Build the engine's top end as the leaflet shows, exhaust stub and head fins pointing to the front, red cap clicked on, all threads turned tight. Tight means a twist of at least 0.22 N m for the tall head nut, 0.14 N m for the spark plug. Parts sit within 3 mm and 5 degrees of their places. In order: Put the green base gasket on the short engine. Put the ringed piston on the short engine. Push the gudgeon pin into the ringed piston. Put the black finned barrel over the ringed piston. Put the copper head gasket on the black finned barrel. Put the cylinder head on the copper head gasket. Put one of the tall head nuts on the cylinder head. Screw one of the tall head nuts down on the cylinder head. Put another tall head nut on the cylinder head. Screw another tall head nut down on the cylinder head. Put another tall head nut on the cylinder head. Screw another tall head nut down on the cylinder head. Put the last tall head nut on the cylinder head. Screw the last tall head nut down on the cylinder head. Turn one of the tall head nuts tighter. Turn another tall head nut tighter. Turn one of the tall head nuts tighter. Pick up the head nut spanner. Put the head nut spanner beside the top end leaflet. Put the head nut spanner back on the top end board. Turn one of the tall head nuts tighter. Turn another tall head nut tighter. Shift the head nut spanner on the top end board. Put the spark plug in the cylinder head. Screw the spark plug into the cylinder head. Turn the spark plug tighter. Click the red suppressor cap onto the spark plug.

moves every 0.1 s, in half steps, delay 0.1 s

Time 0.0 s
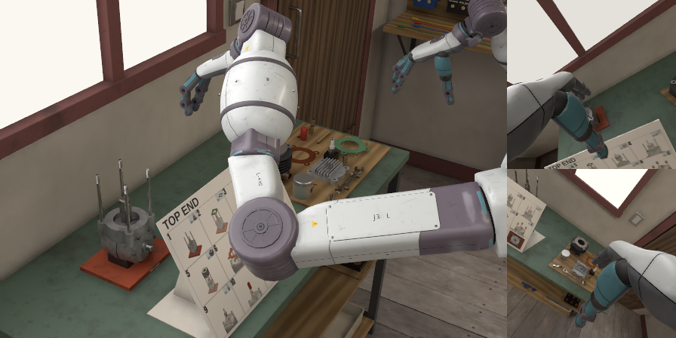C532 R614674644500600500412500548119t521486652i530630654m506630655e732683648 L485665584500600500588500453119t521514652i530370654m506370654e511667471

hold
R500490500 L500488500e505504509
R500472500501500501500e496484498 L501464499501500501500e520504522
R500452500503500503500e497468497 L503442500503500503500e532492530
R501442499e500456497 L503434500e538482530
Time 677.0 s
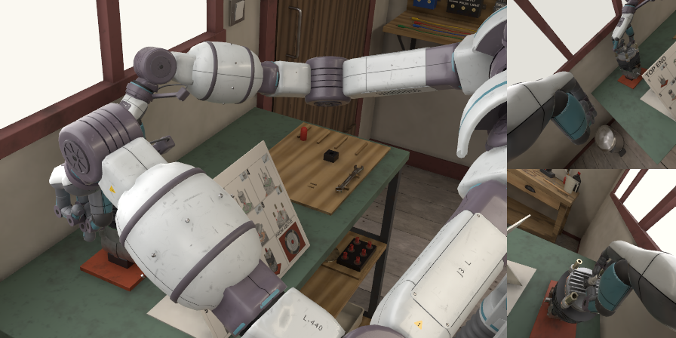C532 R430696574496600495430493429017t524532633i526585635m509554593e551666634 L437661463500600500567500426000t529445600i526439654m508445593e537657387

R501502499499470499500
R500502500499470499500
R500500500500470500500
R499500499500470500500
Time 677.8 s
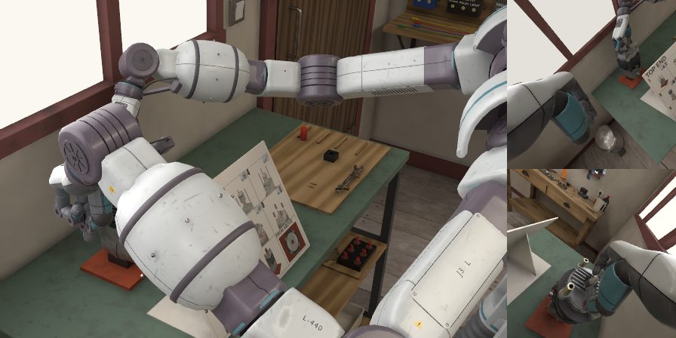C532 R430697573497600493458493409017t525532633i526585635m509555593e546663627 L437661463500600500567500426000t529445600i526439654m508445593e537657387

R500500503
hold
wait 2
Rt500503500i500497500
Rt499505500i500495500
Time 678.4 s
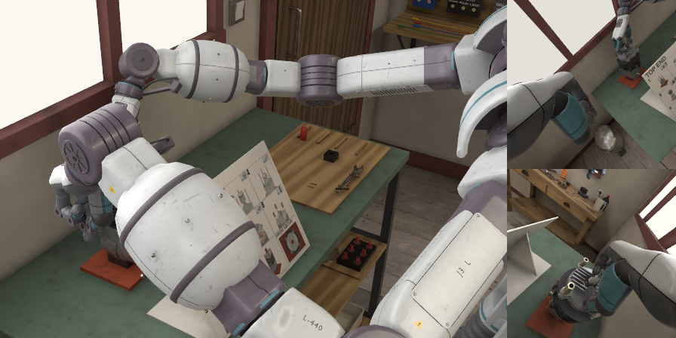C532 R430697573498600493458493410017t525532633i526585635m509555593e546663627 L437661463500600500567500426000t529445600i526439654m508445593e537657387

hold
Rt500503500i501495500
Ri500495500
hold
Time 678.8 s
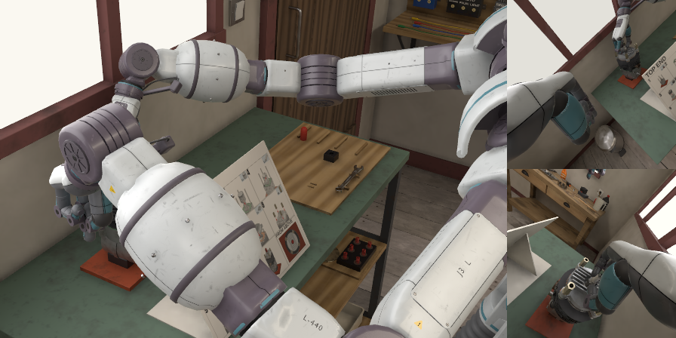C532 R430697573498600493458493410010t524536633i526580635m509555593e546663627 L437661463500600500567500426000t529445600i526439654m508445593e537657387

Rt500502500i500495500
Rt500503500i501495500
Ri500501500
Rt500501500i500501500
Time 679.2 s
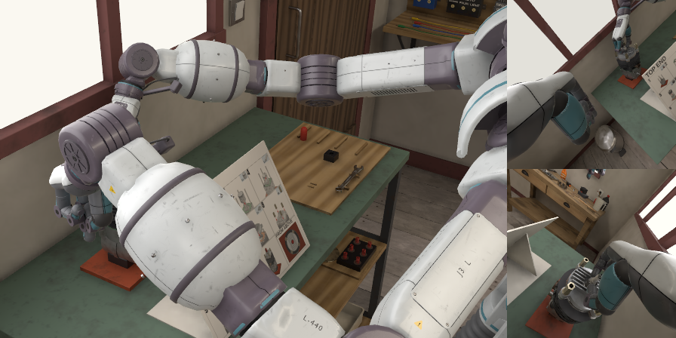C532 R430697573498600493458493410006t524538633i526575636m509555593e546663627 L437661463500600500567500426000t529445600i526439654m508445593e537657387

Rt500501499i500497499m500500499
Rt500502499i501495498m500500497
Rm500499496
Rt500503499i501495498m500500496
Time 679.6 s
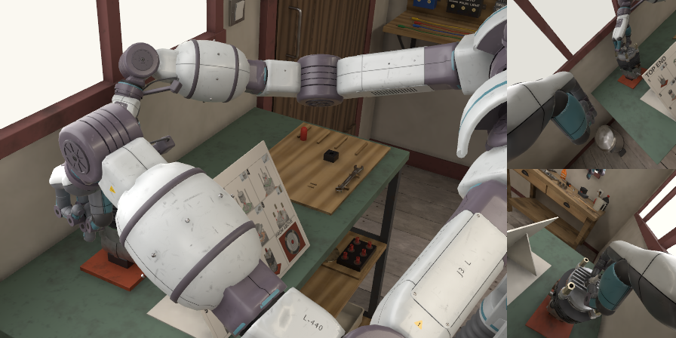C532 R430697573498600493458493410006t524539633i526575636m509555592e546663627 L437661463500600500567500426000t529445600i526439654m508445593e537657387

Rm500500496
Rm500500496
Rt501504498i501494498m500500496
Rt501505498
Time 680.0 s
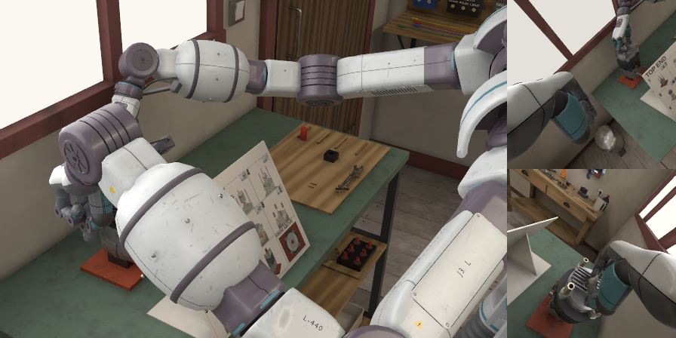C532 R430696573498600493458493410005t524539633i527575635m509554587e546662627 L437661463500600500567500426000t529445600i526439654m508445593e537657387

Ri501493497m500500499
Rt500506498m500500501
Rt500507497i501492496
hold
Rt501508497i502491496
hold
Rt501509496i502490495m500500499
hold
Rt501510496i502489495
hold
Rt501511495i502488494m500500499
hold
Rt501512494i502487493m500501498
hold
Rt502513494i503486493
R500502500500502500500
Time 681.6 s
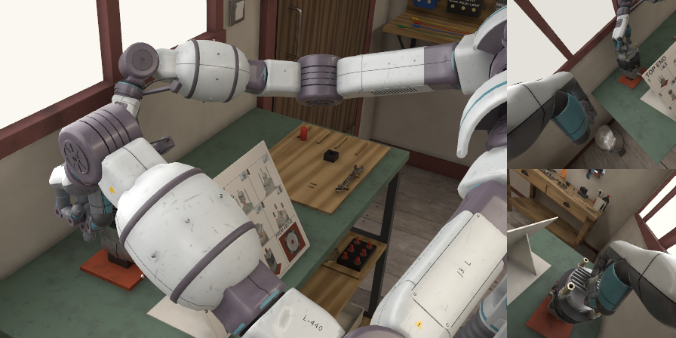C532 R430696573498600493458493410005t524539633i527575636m509555583e545662627 L437661463500600500567500426000t529445600i526439654m508445593e537657387

R500502500500510500500t501514493i502485492m500500499
R503502500500516500500
R503502500500518500500t501516493i502484492
R500502500500516500500
